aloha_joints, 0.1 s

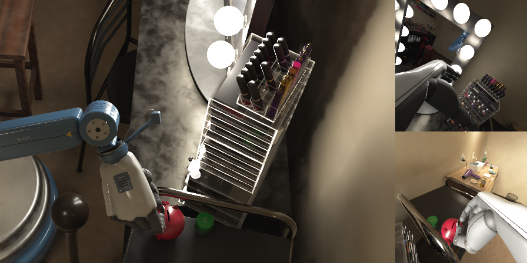R joints -5 13 -5 111 -23 -79 94, 640 -395 233, 41 9 -91, 21 -98 0, 5, tips 25 47 155, 26 83 157, 9 62 96, -14 59 85, -30 57 78. L joints -13 17 -14 140 5 -48 83, 586 87 516, 50 -78 -38, -85 -52 -6, 136, tips 21 15 175, 30 -148 177, 6 -149 178, -18 -150 173, -40 -147 146. Torso joints 673. Camera 575 -1093 1608, 9 56 -82, 99 2 12
[-0.228, 0.300, -0.251, 2.443, 0.082, -0.831, 1.440, 1.00, 0.021, 0.015, 0.175, 0.030, -0.148, 0.177, 0.006, -0.149, 0.178, -0.018, -0.150, 0.173, -0.040, -0.147, 0.146, -0.082, 0.234, -0.079, 1.931, -0.400, -1.387, 1.645, 0.03, 0.025, 0.047, 0.155, 0.026, 0.083, 0.157, 0.009, 0.062, 0.096, -0.014, 0.059, 0.085, -0.030, 0.057, 0.078, 0.673]

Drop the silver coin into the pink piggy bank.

[-0.228, 0.301, -0.251, 2.443, 0.083, -0.831, 1.440, 1.00, 0.021, 0.015, 0.175, 0.030, -0.148, 0.177, 0.006, -0.149, 0.178, -0.018, -0.150, 0.173, -0.040, -0.147, 0.146, -0.075, 0.232, -0.082, 1.923, -0.402, -1.386, 1.645, 0.00, 0.025, 0.050, 0.153, 0.026, 0.079, 0.155, 0.009, 0.063, 0.096, -0.014, 0.059, 0.085, -0.029, 0.058, 0.078, 0.673]
